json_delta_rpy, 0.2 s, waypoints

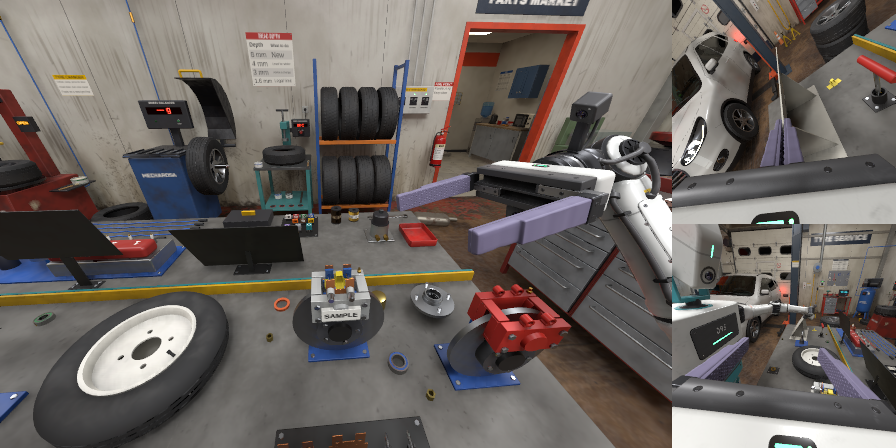R 392 -148 1267, -18 97 -17, 98 16 -13, 128. L 423 856 1053, -19 87 -46, 86 -7 -50, 3. Base. Head -5 29. Camera 160 -8 1388, 87 -7 -48, -8 -100 0

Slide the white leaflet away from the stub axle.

{"right": {"position": {"x": 0.1, "y": 0.5, "z": 0.0}, "rotation": {"roll": 0.0, "pitch": 0.0, "yaw": -0.2}}, "left": {"position": {"x": -18.0, "y": 18.5, "z": -1.0}, "rotation": {"roll": 0.0, "pitch": 0.0, "yaw": -2.5}, "grip": 0.00}, "base": {"forward": -0.1, "left": 0.1, "turn_left": 0.0}}
